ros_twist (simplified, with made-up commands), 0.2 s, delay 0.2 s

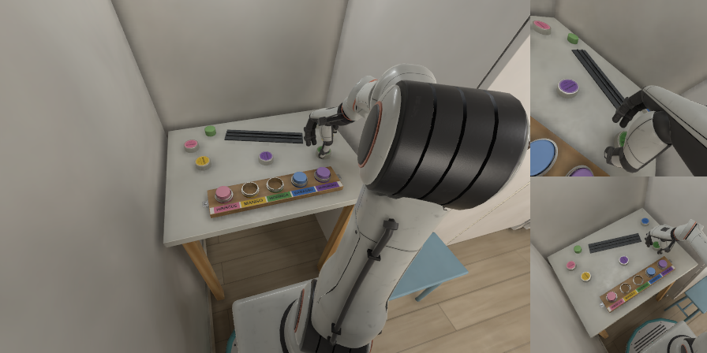R 584 -209 76, -2 2 -100, 100 9 -2, 54, tips 21 29 177, 34 104 178, 9 104 178, -14 57 94, -31 56 85. Camera 17 136 622, 65 -17 -74, -25 -97 0

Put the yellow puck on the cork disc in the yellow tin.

twist: {linear: {x: 0.162, y: -0.161, z: -0.004}, angular: {x: 0.01, y: -0.01, z: -0.12}}
gripper: {position: 0.054}
thumb: {thumb_x: 0.000, thumb_y: 0.000, thumb_z: 0.000}
index: {index_x: 0.000, index_y: 0.000, index_z: 0.000}
middle: {middle_x: 0.000, middle_y: 0.000, middle_z: 0.000}
ring: {ring_x: 0.000, ring_y: 0.000, ring_z: 0.000}
little: {little_x: 0.000, little_y: 0.000, little_z: 0.000}
